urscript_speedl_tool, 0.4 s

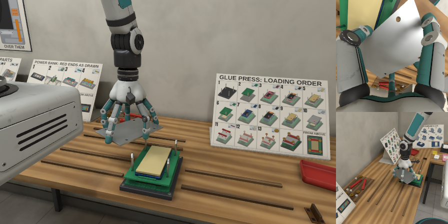R -112 242 553, -1 100 1, -77 -1 64, 127, tips 0 -75 146, 92 -30 144, 41 56 147, -42 56 147, -92 -30 143. Base. Camera 361, 1 32 95, 100 -4 0

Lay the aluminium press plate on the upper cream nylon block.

speedl(in_tool([0.025, -0.175, 0.014, 0.00, 0.01, -1.01]), a=5)
rq_move(75)
set_thumb([0.000, 0.000, 0.000])
set_index([0.000, 0.000, 0.000])
set_middle([0.003, -0.001, 0.000])
set_ring([-0.003, -0.001, 0.000])
set_little([0.000, 0.000, 0.000])
set_base([0.000, 0.000, 0.000])
